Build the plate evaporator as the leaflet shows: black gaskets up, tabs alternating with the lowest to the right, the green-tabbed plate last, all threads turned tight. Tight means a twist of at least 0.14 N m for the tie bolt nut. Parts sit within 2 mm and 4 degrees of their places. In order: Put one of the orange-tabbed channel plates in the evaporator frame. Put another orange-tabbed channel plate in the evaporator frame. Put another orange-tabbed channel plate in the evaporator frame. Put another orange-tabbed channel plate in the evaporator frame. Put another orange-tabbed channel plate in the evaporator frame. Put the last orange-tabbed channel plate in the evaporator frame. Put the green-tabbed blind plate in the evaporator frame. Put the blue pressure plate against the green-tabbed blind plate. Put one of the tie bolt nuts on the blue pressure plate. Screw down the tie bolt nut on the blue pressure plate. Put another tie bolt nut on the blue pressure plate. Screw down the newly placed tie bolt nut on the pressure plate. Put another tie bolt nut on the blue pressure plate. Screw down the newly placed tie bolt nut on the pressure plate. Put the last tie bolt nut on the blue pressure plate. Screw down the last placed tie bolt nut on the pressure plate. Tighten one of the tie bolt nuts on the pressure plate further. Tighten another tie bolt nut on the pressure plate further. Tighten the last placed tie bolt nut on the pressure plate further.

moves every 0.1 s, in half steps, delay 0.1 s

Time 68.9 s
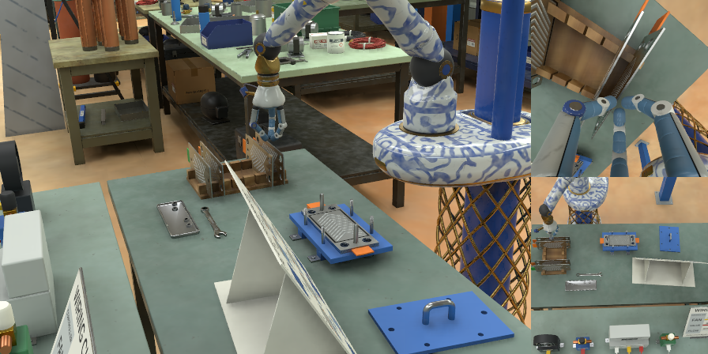C521 R502639692500600500594500534007t500487644i509505643m491505643e559527662

R496524498t500501500i499499500m501499500
R497514500t500502499i498499499m502499499
Rt500498501i503502502m497502502
Rt500497502
Rt500495502i503501503m497501503
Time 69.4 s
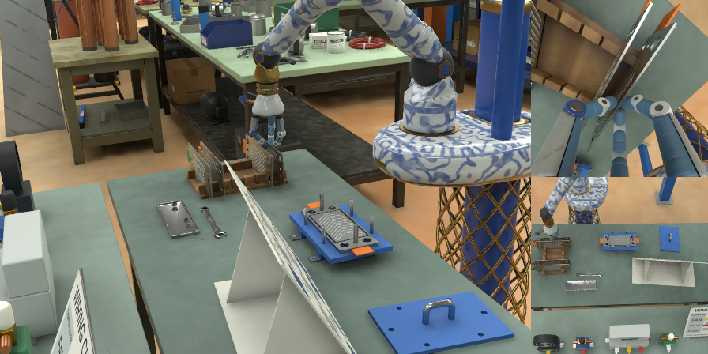C521 R502644692500600500594500534006t500488644i509505644m491505644e556529662

Rt500497501i498499501m502499501
Ri496498500m503498500
Ri495497500m504497500
Ri496497500m504497500
Ri496497500m504498500
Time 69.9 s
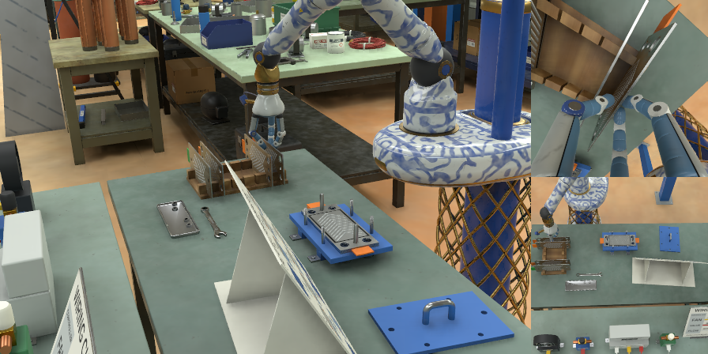C521 R502644692500600500594500534010t500483647i509505647m491505647e556529662

Ri495497500m505497500
Rt500505499i494497497m506497497
Rt500514494i483490488m517490488
Rt500502500i498499499m503498499
R499500499t500501499i494497497m506498497
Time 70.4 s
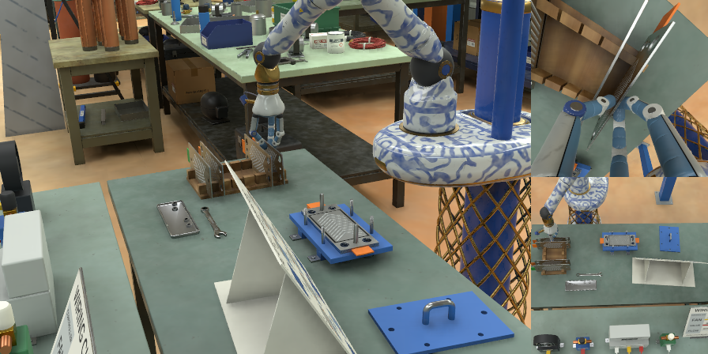C521 R502644692500600500594500534001t500487645i505502646m494502646e556529662

Rt500510495i483491489m517491489
Rt500520488i472485477m527485477
Rt500522486i469483472m530483473
hold
Rt500521487
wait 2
R500478500
R500458500
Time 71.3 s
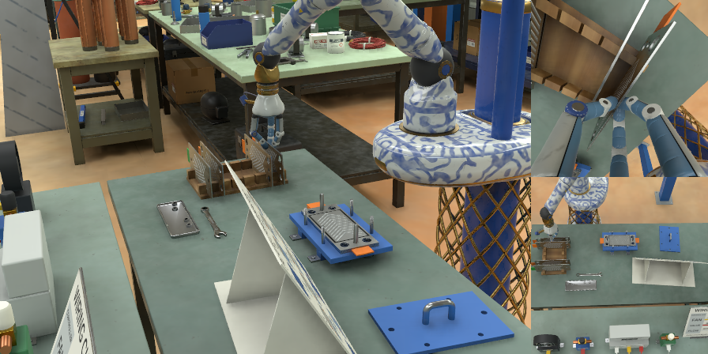C521 R502644692501600500594499534000t500489645i505502646m495502646e557528661

R500444500
R500436500
R500418500e538472497
R499406499499502501500e540474495
R483412485481514507500e529478511
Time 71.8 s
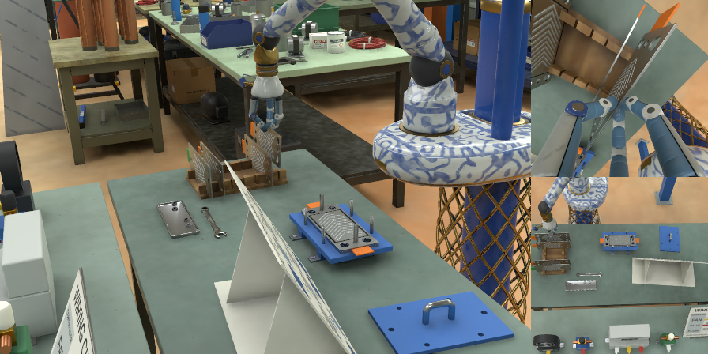C521 R502626692500600500594500534000t500489644i505502646m495502646e566521661

R464424468464530512500
R449436458452542516500
R440440449442548520500
R436444445437548518500
R432442440435548518500
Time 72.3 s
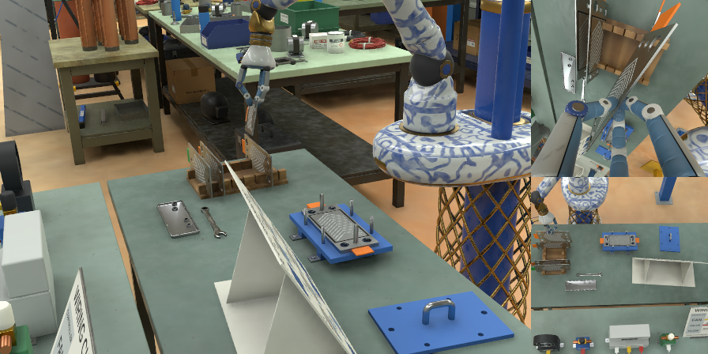C521 R490608680482592466598519498000t500489644i505502646m495502646e568518669

R432444438433544514500
R432442438433542511500
R432444435432540507500
R442450428429536504500
R468468417427536495500
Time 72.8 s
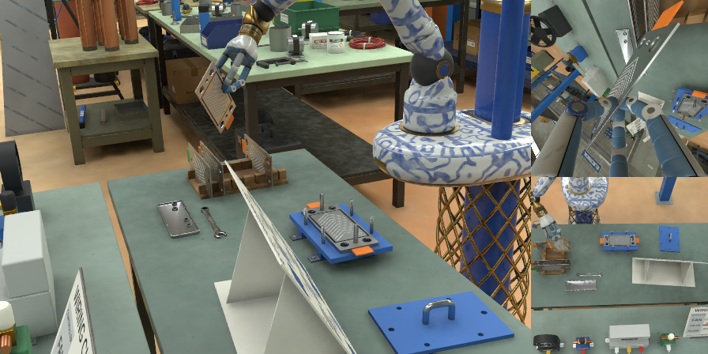C521 R473594664457564436588514455000t500489644i505502646m495502646e566519673

R495488411425534486500
R522504401427530476500
R539514396429526471500
R548518394434524472500
R548518394440520472500e505504465
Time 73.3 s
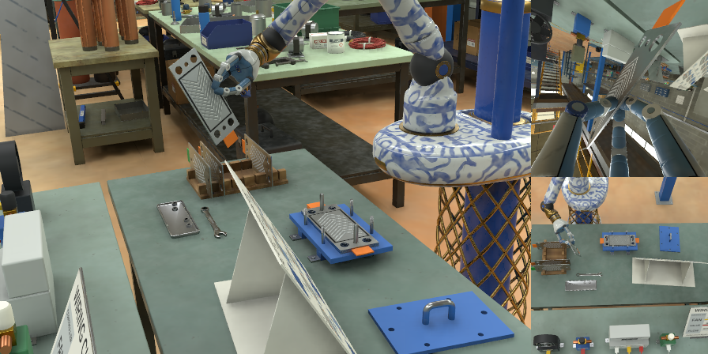C521 R472590640443525422570465437000t500489644i505502646m495502646e567519672

R548518394445518472500
R546518395450516473500
R548516396454514475500
R546516395458512476500
R548518394461512479500
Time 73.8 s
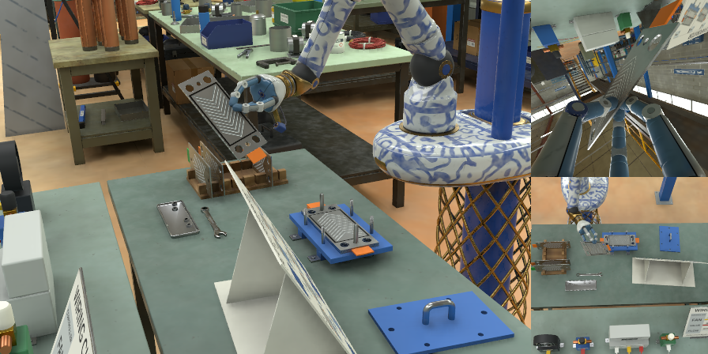C521 R486594610432503427543421457000t500489644i505502646m495502646e568521659

R550520396462512481500
R564530414462516478500
R579542438467520477500
R590554470475522474500
R594560491481522474500
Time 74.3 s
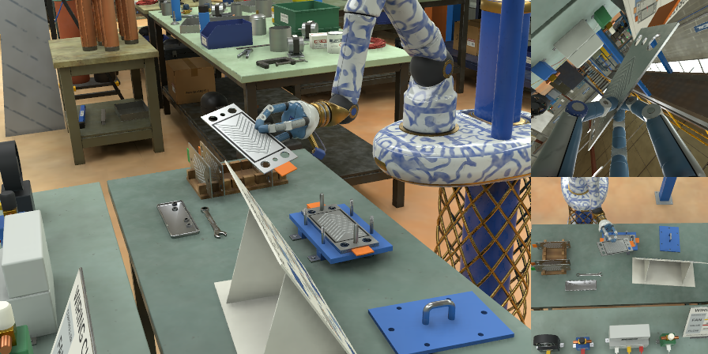C521 R500601589423496436523405479000t500489644i505502646m495502646e569526647

R596564502485524476500
R596566505488524478500
R595566506490522484500
R593566505490522487500
R592564504489522491500
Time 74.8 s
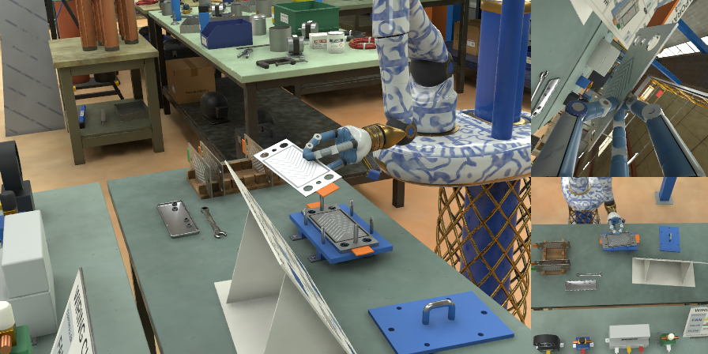C521 R525618590412506453499401489000t500489644i505502646m495502646e573534633

R586560503490520493500e536566424
R568556502493516496500e555556431
R547550502496512498500e564546442
R524544502497508500500e552540456
R511538500e539532468
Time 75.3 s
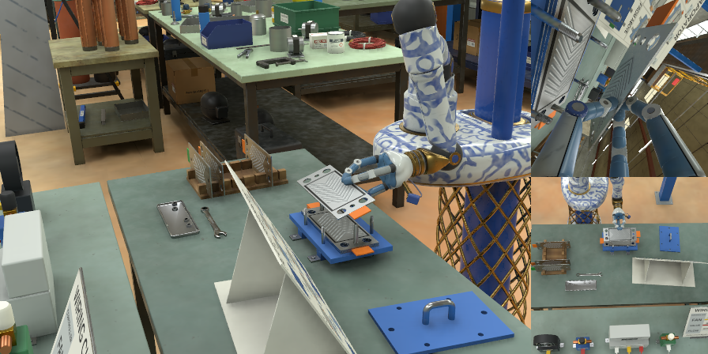C521 R545634591406508467493400497000t500489644i505502646m495502646e586551613

R503524500e522518482
R500508500499500499500
hold
hold
R500506497
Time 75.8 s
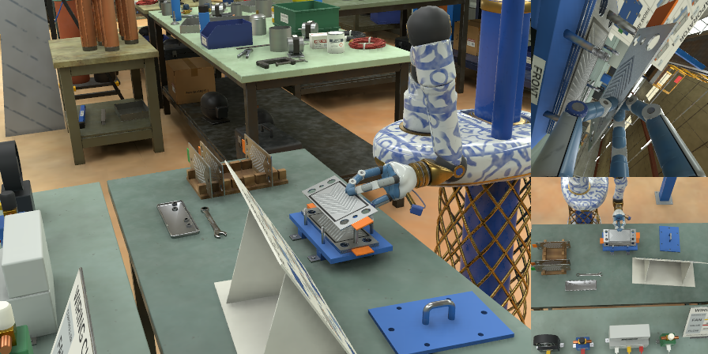C521 R546638591406508468492400497000t500489644i505502646m495502646e588553611

R499514496501498499500
R500518497
R501518499
R500518500500500497500
R500518500502500493500
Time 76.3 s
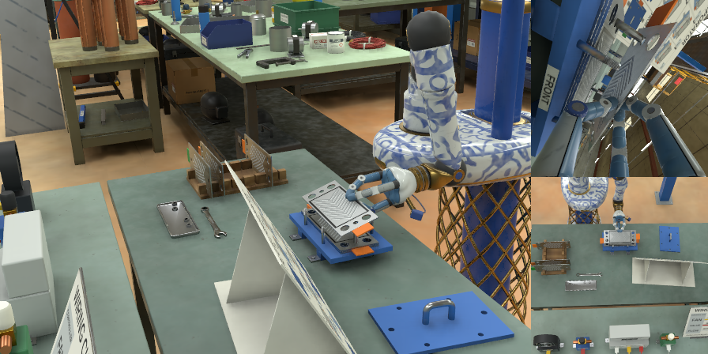C521 R546642591406509467492400497000t500489644i505502646m495502646e588556609

R499516501505500485500
R497512500506500475500
R497512500509500469500
R497512500511498468500
R497512500511498468500
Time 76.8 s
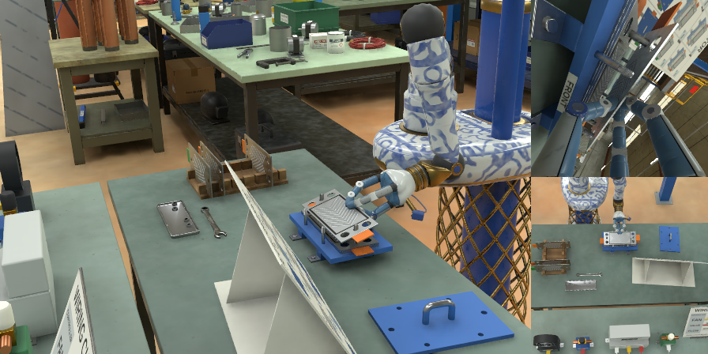C521 R546647591409528469473404491000t500489644i505502646m495502646e584549615

R497510500511500468500
R499512499511500468500
R497512500508500470500
R499508499506500480500
hold
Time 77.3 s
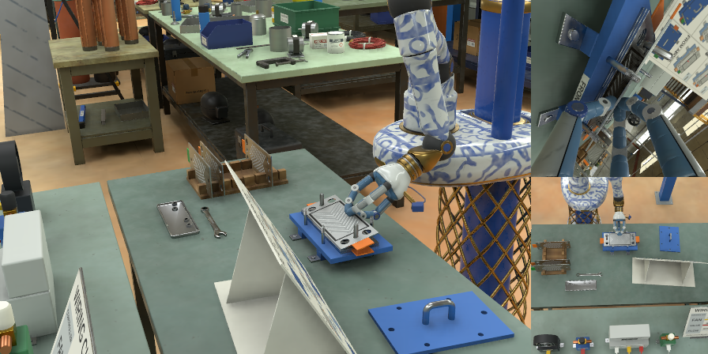C521 R546650591420552472450415484000t500487646i505503646m495503646e579539624

R500502500
R500502500500500497500
R500500500500500500500
hold
hold
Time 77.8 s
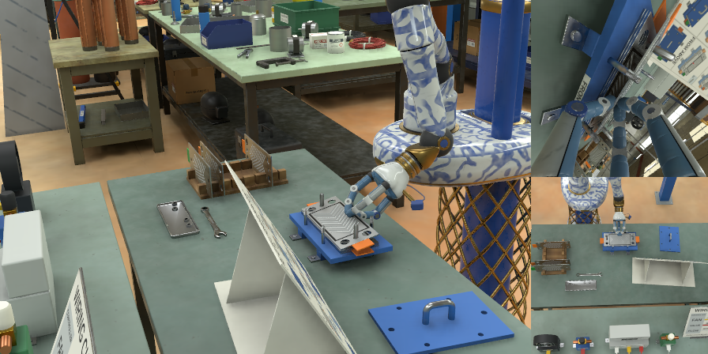C521 R546650591420553472449415483000t500486646i505503646m495503646e579539624

hold
Ri470483473
Rt500520488i476486479m524486480
Rt500510495i492495492m508495492
Rt500500499i507503499m493503499
Rt500498501i510504501m490504501
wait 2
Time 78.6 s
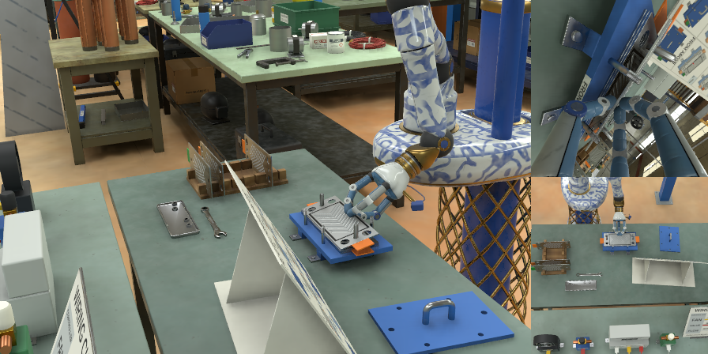C521 R546651591420554472449416483010t500485646i511505646m489506645e579539624

R508500503500500497500
R521500508t500499500i502502500m498502500
R528496509t500495500i504503500m496503500
R525488509t500494499
R517466506t500496499m498502500
